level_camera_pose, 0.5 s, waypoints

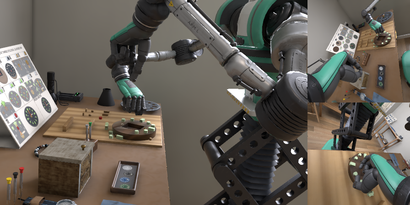R -44 372 1191, -1 100 -1, 76 0 -65, 12, tips 17 28 106, 18 66 107, 6 43 75, -10 41 66, -21 40 59. L -37 144 777, 0 100 0, 59 0 -81, 0, tips 14 -41 123, 18 -52 126, 6 -44 68, -10 -42 60, -21 -40 54. Base. Camera 1206, 2 26 97, 100 -10 0
R489593548499600499576500435012t500500500i500500500m500500500r500500500l500500500 L491536444500600500559500419000t500500500i500500500m500500500r500500500l500500500 B500500500

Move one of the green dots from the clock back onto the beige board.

R489598547499600499576500435012t500500499 Lt501497499i501503500m500500499
